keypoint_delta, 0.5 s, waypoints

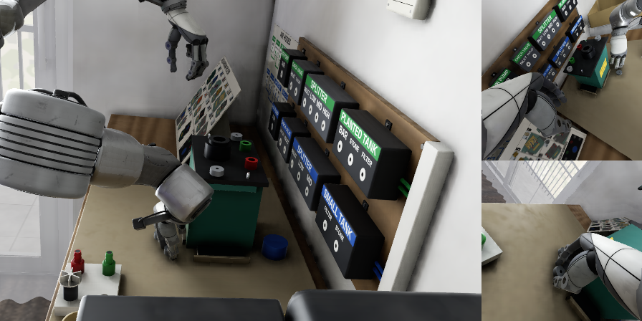R -65 593 844, 14 98 13, -38 -7 92, 22, tips 15 32 134, 26 69 135, 7 70 135, -11 43 71. L -106 309 1208, -8 100 4, -89 -9 45, 38, tips 14 -24 134, 26 -78 136, 6 -78 136, -11 -44 71. Base. Camera 623, 6 40 91, 99 -14 0

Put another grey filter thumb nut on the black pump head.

R493467495493499515506501484t501512497i499494498m499494498r500500495 L500500500496500503504501499t500500500i500500500m500500500r500500500 B500500500
